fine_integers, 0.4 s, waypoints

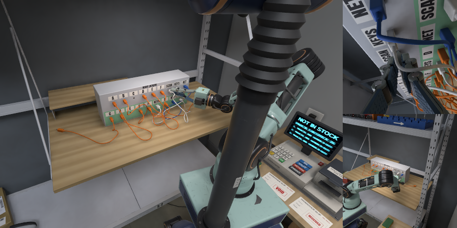R 557 20 125, 68 74 0, 0 0 -100, 10. Camera -280 349 583, 78 -29 -56, -33 -94 4
55674,1968,12527,-14896,5792,-5807,972

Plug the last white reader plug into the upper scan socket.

56488,2140,12521,-14880,5814,-5845,4
